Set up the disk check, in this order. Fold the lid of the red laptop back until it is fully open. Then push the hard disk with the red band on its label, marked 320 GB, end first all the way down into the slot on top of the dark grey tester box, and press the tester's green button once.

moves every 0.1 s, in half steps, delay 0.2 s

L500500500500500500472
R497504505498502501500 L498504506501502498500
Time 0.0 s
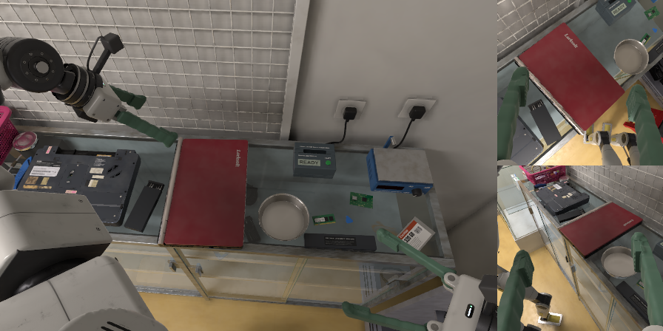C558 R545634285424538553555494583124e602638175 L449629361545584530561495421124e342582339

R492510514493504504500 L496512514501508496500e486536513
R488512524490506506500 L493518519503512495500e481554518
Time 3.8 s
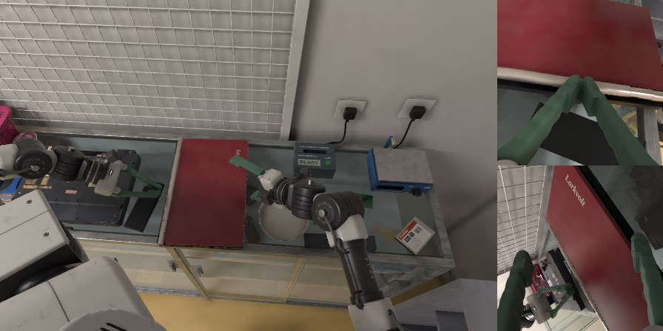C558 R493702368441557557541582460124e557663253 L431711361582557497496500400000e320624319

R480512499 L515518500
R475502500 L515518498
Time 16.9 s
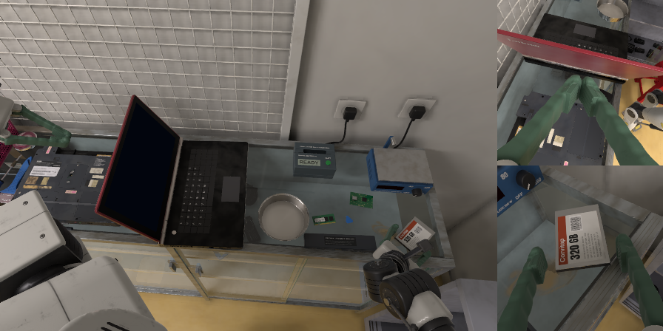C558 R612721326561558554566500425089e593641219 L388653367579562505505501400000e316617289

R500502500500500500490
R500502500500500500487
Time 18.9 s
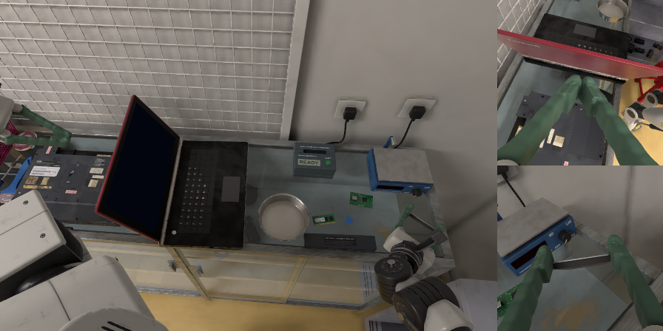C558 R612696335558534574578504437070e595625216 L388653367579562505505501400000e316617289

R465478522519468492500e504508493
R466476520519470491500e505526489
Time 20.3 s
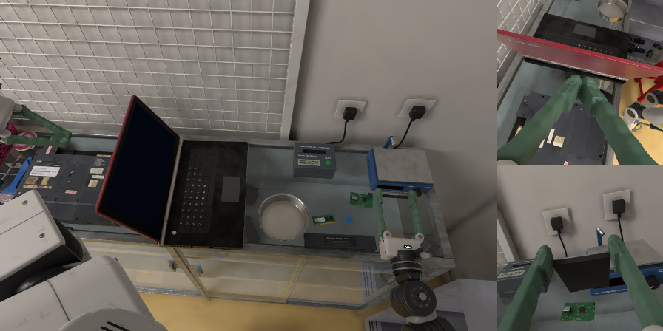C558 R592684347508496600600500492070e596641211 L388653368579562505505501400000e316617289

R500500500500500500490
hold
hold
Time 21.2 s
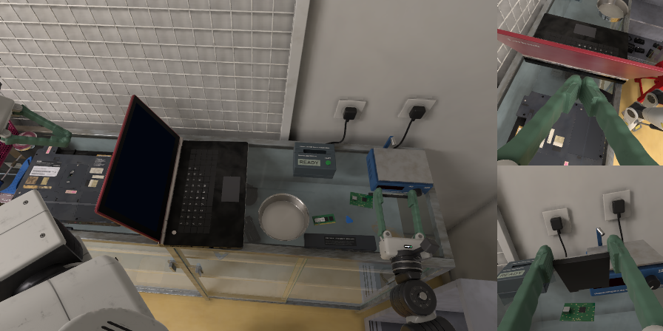C558 R592684347508497600600500492069e596644209 L388653368579562504505501400000e316617289

Re498536475
Re498536477
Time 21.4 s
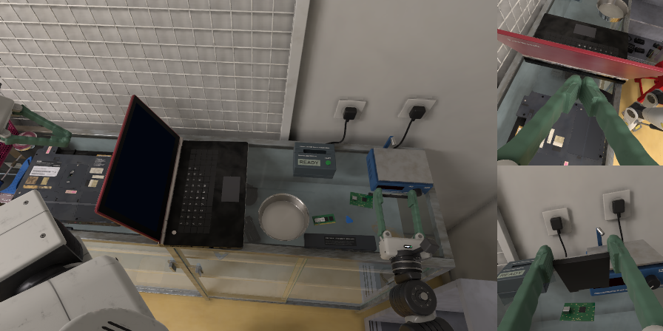C558 R592684347508497600600500492069e596647206 L388653367579562505505501400000e316617289

Re496536476
Re495538478
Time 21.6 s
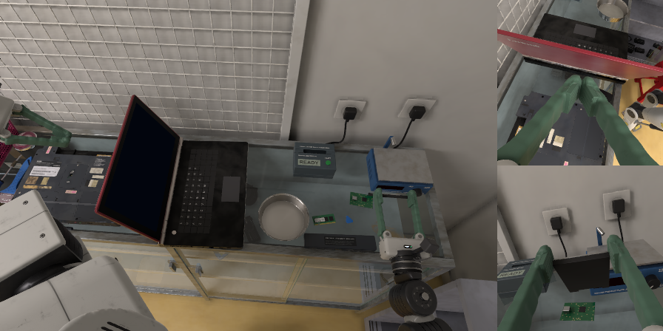C558 R592684347508497600600500492069e596651204 L388653368579562505505501400000e316617289

Re493536480
Re492538481
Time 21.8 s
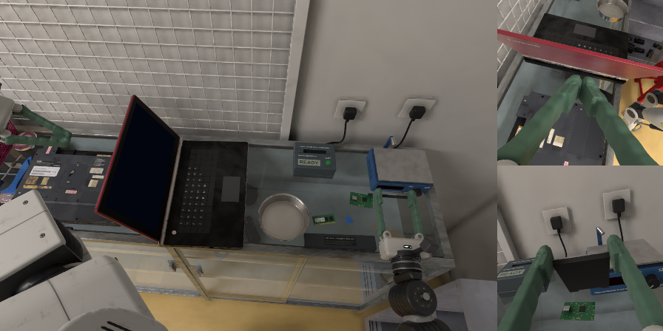C558 R592684347508497600600500492069e596655201 L388653368579562505505501400000e316617289

Re490536483
Re489536485
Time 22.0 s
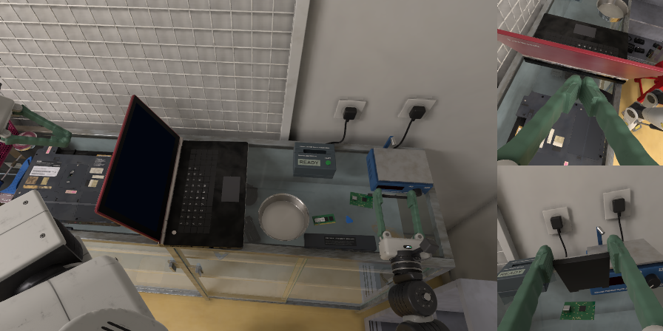C558 R592684347508497600600500492069e595659199 L388653368579562505505501400000e316617289

R483490525500500500500
R456484557498500501500
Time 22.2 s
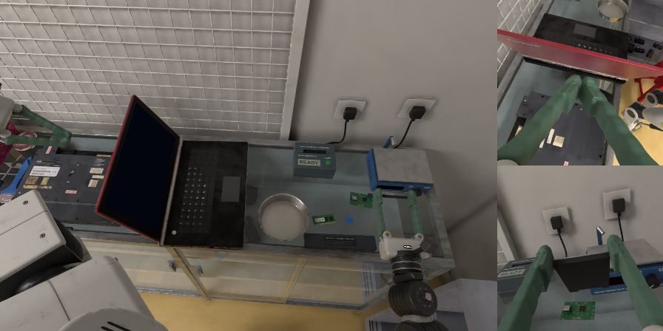C558 R592684347508497600600500492069e594663198 L388653368579562505505501400000e316617289

R440478579489500501500
R435482582481500501500
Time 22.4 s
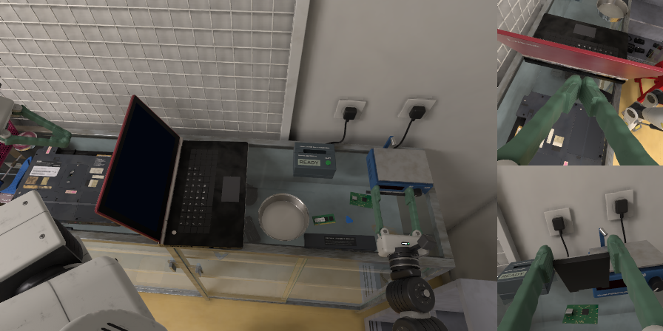C558 R588682352507497600600501493069e592664203 L388653367579562505505501400000e316617289

R438482579477500502500
R439484577475500502500
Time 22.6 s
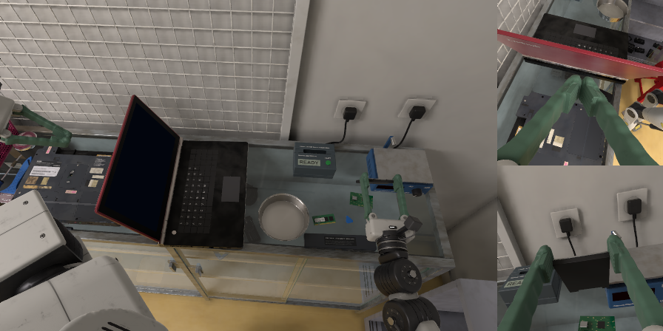C558 R581680362507504600600501493069e591661211 L388653368579562504505501400000e316617289

R439482577473500501500
R438482579472500503500
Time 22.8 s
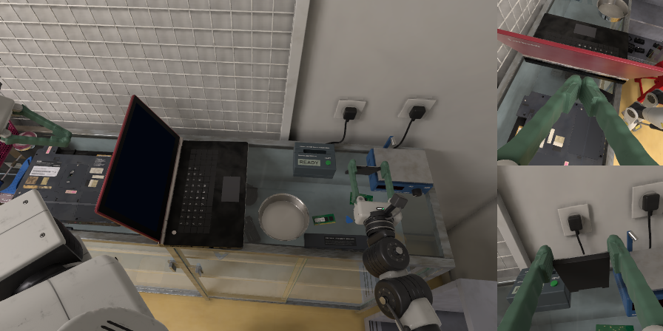C558 R574679370507513599600501492069e588657220 L388653368579562505505501400000e316617289

R438482579472500503500
R438484579473500501500
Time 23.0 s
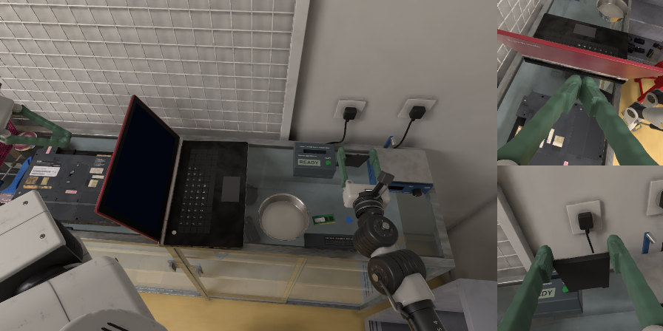C558 R568677379507523597600501492069e585651230 L388653367579562505505501400000e316617289

R439484575475500502500
R441486574475500502500
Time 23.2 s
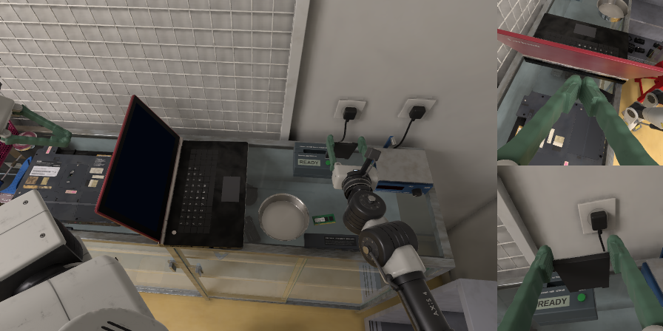C558 R561675388507532594600501493069e578645241 L388653368579562505505501400000e316617289

R454504556479500501500
R471528534487502501500
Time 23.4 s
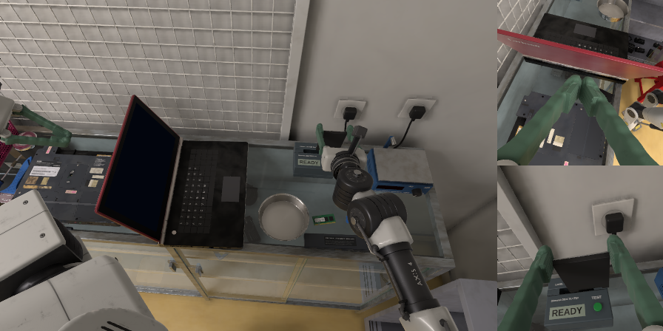C558 R555674396506541591600501493069e569640251 L388653368578562505505501400000e316617289

R488542515
R499540504500500500500
